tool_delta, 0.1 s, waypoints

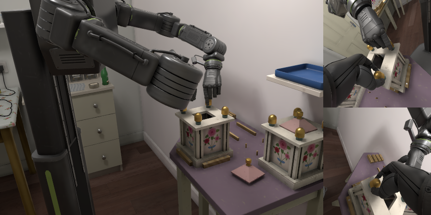R 52 378 929, -2 100 -2, 58 3 81, 9, tips 10 25 104, 14 57 105, 5 36 56, -8 33 50, -18 33 46. L 149 378 973, 1 100 2, 26 -2 96, 9, tips 14 -26 104, 12 -58 105, 5 -36 59, -8 -33 52, -17 -33 47. Base. Camera 555, -2 37 93, 100 6 0

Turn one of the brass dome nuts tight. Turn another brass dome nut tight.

R499501498497499496502t502498500i500502500m501500501r500500500l501501500 L499498498502501496502t498502500i501498500m500500502r500500501l500500501 B500501500
